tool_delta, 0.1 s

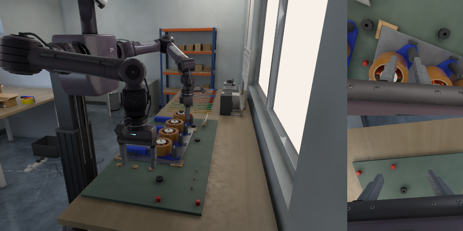R -113 373 636, 0 100 0, -97 0 23, 84. L 74 427 1234, 0 100 0, 4 0 -100, 32. Base. Camera 551, 0 32 95, 100 1 0

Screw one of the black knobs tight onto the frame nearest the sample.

R498500499500500500500 L520457497500500467514 B500500500
